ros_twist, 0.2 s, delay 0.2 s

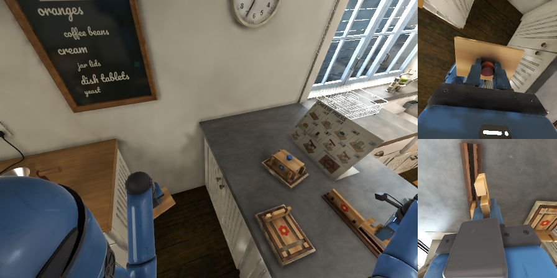R 578 -477 133, 0 0 -100, -82 58 0, 15. L 361 378 144, 20 11 -97, 85 -51 11, 29. Base. Head 22 42. Camera 108 31 833, 69 28 -67, 37 -93 0

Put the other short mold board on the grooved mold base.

right_twist: {linear: {x: -0.045, y: 0.221, z: 0.002}, angular: {x: 0.01, y: -0.03, z: 0.92}}
right_gripper: {position: 0.000}
left_twist: {linear: {x: 0.000, y: 0.000, z: 0.000}, angular: {x: 0.00, y: 0.00, z: 0.00}}
left_gripper: {position: 0.000}
cmd_vel: {linear: {x: 0.000, y: 0.000}, angular: {z: 0.00}}
head: {pan: 0.00, tilt: 0.00}
